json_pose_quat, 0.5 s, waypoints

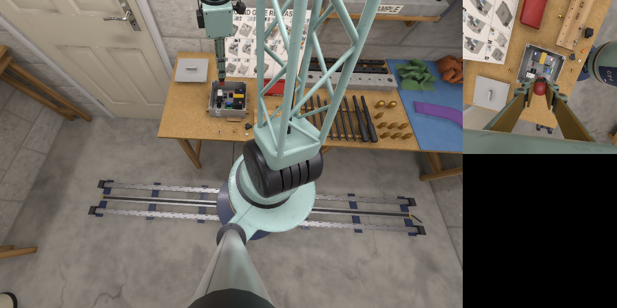R 452 -205 1049, 0 0 -100, -79 61 0, 28. Base. Head -45 69. Camera 20 170 1557, 26 -26 -93, -71 -71 0
{"arm": {"position": [0.452, -0.205, 1.049], "rotation": [0.002, 0.439, -0.899, 0.001], "gripper": 0.028}, "base": [0.000, 0.000, 0.000], "head": [-0.787, 1.199]}

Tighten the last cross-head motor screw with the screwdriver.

{"arm": {"position": [0.453, -0.205, 1.048], "rotation": [0.000, 0.045, -0.999, 0.003], "gripper": 0.000}}
